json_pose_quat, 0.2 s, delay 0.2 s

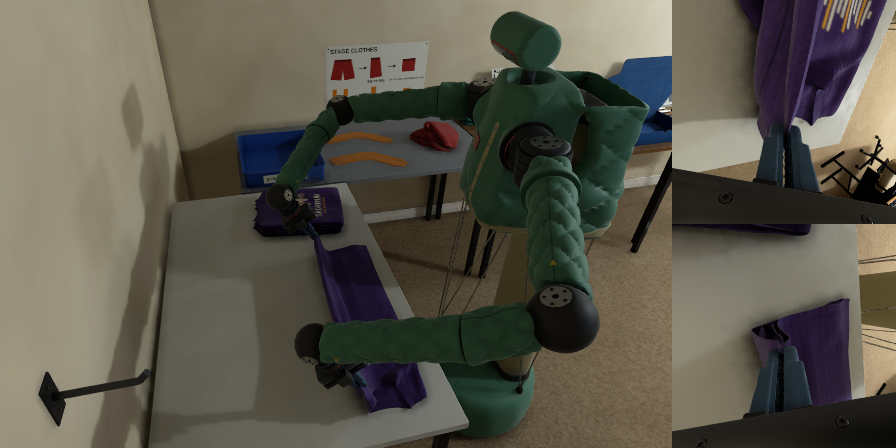R 694 -22 96, -53 -10 -84, -83 -16 54, 3. L 581 601 95, -52 -11 -85, -83 -16 53, 4. Base. Camera 672 1309 1068, -4 -82 -57, -100 4 0
{"right": {"position": [0.694, -0.022, 0.096], "rotation": [0.215, 0.742, -0.610, -0.178], "gripper": 0.003}, "left": {"position": [0.581, 0.601, 0.095], "rotation": [0.215, 0.742, -0.610, -0.176], "gripper": 0.004}, "base": [0.000, 0.000, 0.000]}

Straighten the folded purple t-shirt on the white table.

{"right": {"position": [0.721, -0.017, 0.068], "rotation": [0.250, 0.730, -0.602, -0.207], "gripper": 0.000}, "left": {"position": [0.609, 0.607, 0.068], "rotation": [0.252, 0.731, -0.600, -0.207], "gripper": 0.002}}
